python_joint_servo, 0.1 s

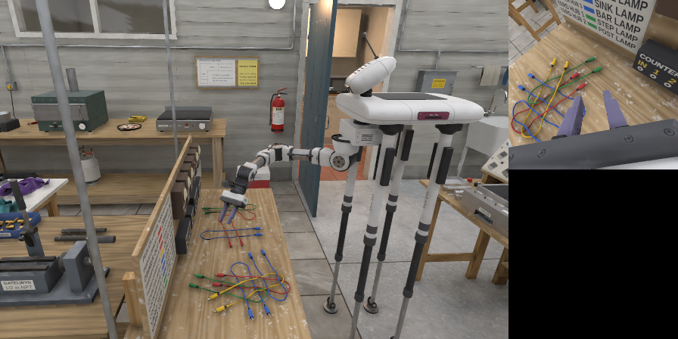R joints 41 84 -89 105 -105 49 16, 816 228 191, 42 56 -71, 79 -61 -2, 32. Torso joints 675. Base. Camera 806 1383 889, -9 -92 -37, -100 9 1
arm.servo_j([0.708, 1.472, -1.556, 1.831, -1.837, 0.851, 0.280])
arm.gripper.move(0.032)
torso.move(0.675)
base.move(0.000, 0.000, 0.000)

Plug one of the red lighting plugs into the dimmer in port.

arm.servo_j([0.621, 1.423, -1.595, 1.658, -1.736, 0.823, 0.044])
